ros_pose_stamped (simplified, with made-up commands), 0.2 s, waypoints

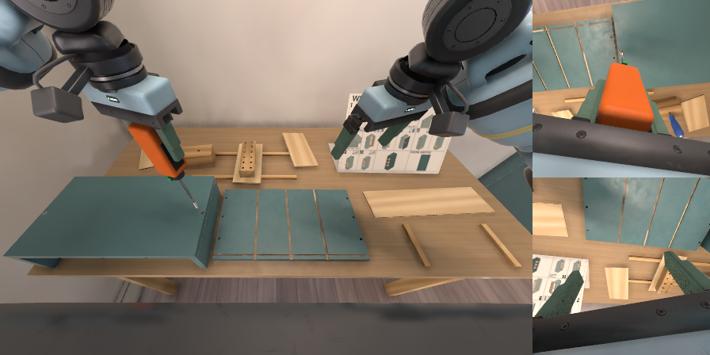R 468 -196 327, 16 6 -99, -35 94 1, 110. L 427 182 351, 3 -1 -100, 34 94 0, 42. Base. Head 0 50. Camera 184 0 564, 64 0 -77, 0 -100 0
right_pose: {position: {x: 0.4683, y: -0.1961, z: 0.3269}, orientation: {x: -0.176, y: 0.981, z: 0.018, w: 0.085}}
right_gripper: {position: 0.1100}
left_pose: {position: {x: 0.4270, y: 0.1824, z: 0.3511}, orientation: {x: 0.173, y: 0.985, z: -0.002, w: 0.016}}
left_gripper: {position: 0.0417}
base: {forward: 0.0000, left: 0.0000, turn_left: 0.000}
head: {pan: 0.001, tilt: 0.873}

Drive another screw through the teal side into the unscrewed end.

right_pose: {position: {x: 0.4682, y: -0.1962, z: 0.3275}, orientation: {x: -0.176, y: 0.981, z: 0.021, w: 0.084}}
right_gripper: {position: 0.1091}
left_pose: {position: {x: 0.4297, y: 0.1808, z: 0.3356}, orientation: {x: 0.173, y: 0.985, z: -0.002, w: 0.016}}
left_gripper: {position: 0.0317}
base: {forward: 0.0000, left: -0.0002, turn_left: 0.000}
